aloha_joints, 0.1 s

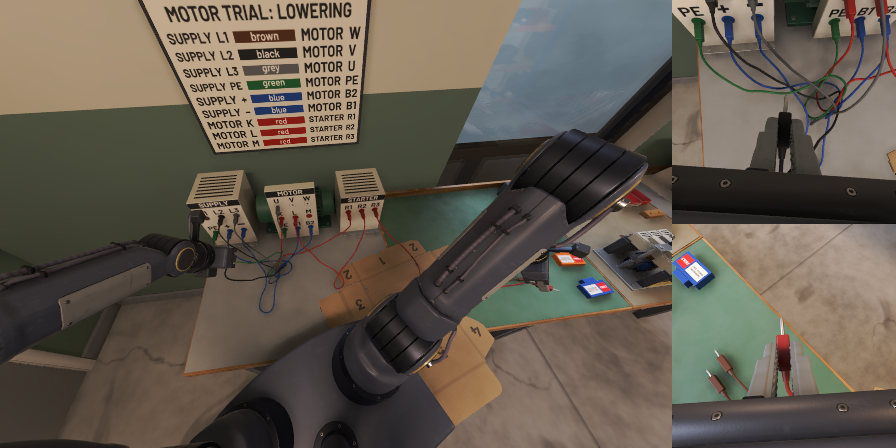R joints 84 16 -2 105 -68 41 120, -48 -666 156, -59 -32 -74, -48 88 0, 11. L joints -23 22 -1 118 -29 23 10, 452 49 210, 39 -27 -88, -56 -83 0, 11. Torso joints 591. Base. Head -31 52. Camera 36 -41 749, 53 -32 -78, -52 -85 0
[-0.408, 0.381, -0.021, 2.054, -0.508, 0.394, 0.167, 0.10, 1.474, 0.275, -0.041, 1.840, -1.193, 0.718, 2.092, 0.10, 0.591, 0.000, 0.000, 0.000, -0.550, 0.899]

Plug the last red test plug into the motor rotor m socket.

[-0.409, 0.381, -0.021, 2.054, -0.508, 0.395, 0.167, 0.00, 1.473, 0.276, -0.040, 1.838, -1.190, 0.725, 2.091, 0.00, 0.591, 0.000, 0.000, 0.000, -0.549, 0.899]
